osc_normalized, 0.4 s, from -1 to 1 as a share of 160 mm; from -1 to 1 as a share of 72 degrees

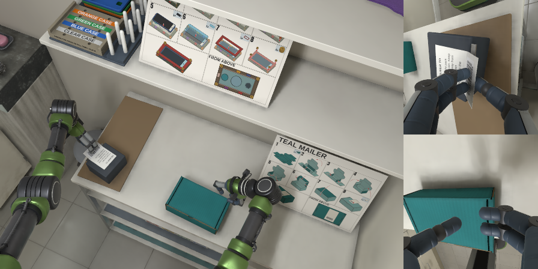R 680 -164 118, -1 29 -96, -9 -95 -29, 22, tips 0 -20 130, 12 19 130, -12 19 130. L 669 417 103, -12 -53 -84, 18 82 -55, 1, tips 0 9 145, 12 -9 147, -12 -9 147. Base. Camera 183 -193 1407, 48 14 -87, 36 -93 5

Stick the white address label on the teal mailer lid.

[0.000, 0.000, 0.000, 0.000, 0.000, 0.000, 0.65, 0.000, 0.000, 0.000, 0.000, 0.000, 0.000, 0.000, 0.000, 0.000, -0.003, -0.009, 0.028, 0.000, 0.000, 0.000, 1.00, 0.000, -0.093, -0.056, 0.000, 0.072, -0.040, 0.000, 0.071, -0.037, 0.000, 0.000, 0.000]
